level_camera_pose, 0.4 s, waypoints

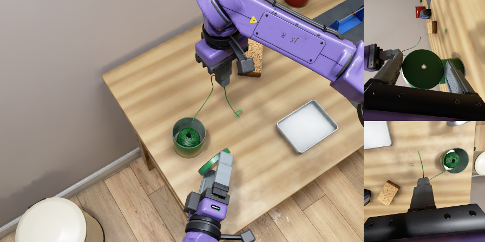R 87 688 398, 10 98 -14, -81 0 -59, 0. L 77 764 223, 25 17 95, -28 96 -10, 83. Camera 892, 0 92 40, 100 0 0
R522672350510598486419500441000 L519691306525517595472596490083

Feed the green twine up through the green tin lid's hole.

R522672350510598486419500441001 L519691306525517595472596490073
